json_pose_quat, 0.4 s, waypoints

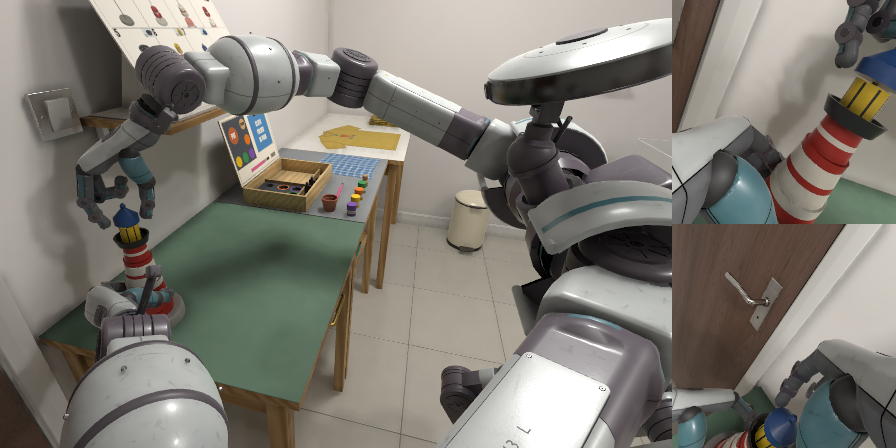R 851 152 1047, -1 -1 -100, 88 47 -1, 24, tips 11 29 153, 33 92 155, 9 55 87. L 851 160 870, 15 -85 -50, -99 -16 -2, 65, tips 24 -15 153, 31 -98 154, 6 -103 154. Base. Camera 358 620 1359, 19 -85 -49, -97 -23 3
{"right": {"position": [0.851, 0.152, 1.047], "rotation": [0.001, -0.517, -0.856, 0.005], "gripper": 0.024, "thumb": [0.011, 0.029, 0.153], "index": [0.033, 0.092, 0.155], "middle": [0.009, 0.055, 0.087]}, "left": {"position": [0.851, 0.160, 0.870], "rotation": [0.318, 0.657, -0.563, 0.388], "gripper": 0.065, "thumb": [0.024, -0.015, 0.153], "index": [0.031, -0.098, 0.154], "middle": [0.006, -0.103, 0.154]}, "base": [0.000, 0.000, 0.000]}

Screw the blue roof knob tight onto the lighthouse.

{"right": {"position": [0.852, 0.152, 1.046], "rotation": [0.002, -0.517, -0.856, 0.006], "gripper": 0.000, "thumb": [0.007, 0.051, 0.153], "index": [0.040, 0.071, 0.153], "middle": [0.009, 0.055, 0.086]}, "left": {"position": [0.851, 0.161, 0.858], "rotation": [0.322, 0.663, -0.559, 0.381], "gripper": 0.050, "thumb": [0.023, -0.043, 0.149], "index": [0.029, -0.080, 0.151], "middle": [0.006, -0.092, 0.153]}}
